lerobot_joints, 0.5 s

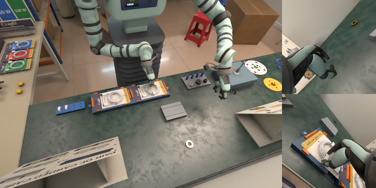R joints 5 6 -56 107 6 -101 87, 299 10 40, -1 0 -100, 100 1 -1, 10, tips 14 23 104, 13 53 105, 6 38 53. L joints 28 52 -36 95 52 -67 60, 517 305 106, 0 0 -100, -100 0 0, 12, tips 14 -22 91, 14 -57 92, 5 -37 62. Torso joints 339. Base. Camera 832 -222 723, -56 18 -81, 28 96 2
{"right_j1.pos": 4.9, "right_j2.pos": 5.8, "right_j3.pos": -56.2, "right_j4.pos": 107.5, "right_j5.pos": 5.5, "right_j6.pos": -100.7, "right_j7.pos": 87.3, "right_grip.pos": 12, "right_thumb_x.pos": 13.6, "right_thumb_y.pos": 23.2, "right_thumb_z.pos": 104.2, "right_index_x.pos": 12.7, "right_index_y.pos": 53.3, "right_index_z.pos": 105.1, "right_middle_x.pos": 5.8, "right_middle_y.pos": 38.2, "right_middle_z.pos": 52.5, "left_j1.pos": 28.4, "left_j2.pos": 51.8, "left_j3.pos": -36.5, "left_j4.pos": 94.7, "left_j5.pos": 51.9, "left_j6.pos": -67.0, "left_j7.pos": 59.6, "left_grip.pos": 15, "left_thumb_x.pos": 14.4, "left_thumb_y.pos": -22.0, "left_thumb_z.pos": 90.6, "left_index_x.pos": 14.2, "left_index_y.pos": -57.1, "left_index_z.pos": 91.8, "left_middle_x.pos": 5.4, "left_middle_y.pos": -36.9, "left_middle_z.pos": 62.1, "t1.pos": 338.9, "forward.pos": 0.0, "left.pos": 0.0, "turn_left.pos": 0.0}

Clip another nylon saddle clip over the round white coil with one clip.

{"right_j1.pos": 4.7, "right_j2.pos": 5.6, "right_j3.pos": -56.0, "right_j4.pos": 108.0, "right_j5.pos": 5.7, "right_j6.pos": -101.3, "right_j7.pos": 87.1, "right_grip.pos": 0, "right_thumb_x.pos": 14.8, "right_thumb_y.pos": 41.5, "right_thumb_z.pos": 98.3, "right_index_x.pos": 15.9, "right_index_y.pos": 35.0, "right_index_z.pos": 98.5, "right_middle_x.pos": 5.8, "right_middle_y.pos": 37.8, "right_middle_z.pos": 53.3, "left_j1.pos": 28.4, "left_j2.pos": 51.8, "left_j3.pos": -36.4, "left_j4.pos": 94.7, "left_j5.pos": 51.9, "left_j6.pos": -67.0, "left_j7.pos": 59.6, "left_grip.pos": 15, "left_thumb_x.pos": 14.6, "left_thumb_y.pos": -22.0, "left_thumb_z.pos": 90.4, "left_index_x.pos": 14.0, "left_index_y.pos": -57.3, "left_index_z.pos": 91.9, "left_middle_x.pos": 5.4, "left_middle_y.pos": -36.9, "left_middle_z.pos": 62.2, "t1.pos": 339.2, "forward.pos": 0.1, "left.pos": 0.2, "turn_left.pos": 0.0}
